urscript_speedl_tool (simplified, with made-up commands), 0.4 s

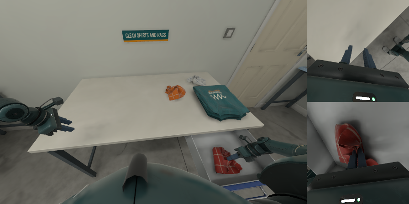R 483 703 228, -52 85 -5, 85 53 9, 5. L -404 420 282, 13 93 35, 61 20 -77, 33. Base. Head -7 43. Camera 1380, 0 68 73, 100 0 0

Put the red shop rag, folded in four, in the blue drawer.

right: speedl(in_tool([-0.004, -0.071, 0.045, 0.34, 0.00, 0.00]), a=5)
right: rq_move(241)
left: speedl(in_tool([0.000, 0.000, 0.000, 0.00, 0.00, 0.00]), a=5)
left: rq_move(178)
set_base([0.000, 0.000, 0.000])
set_head([0.00, 0.00])
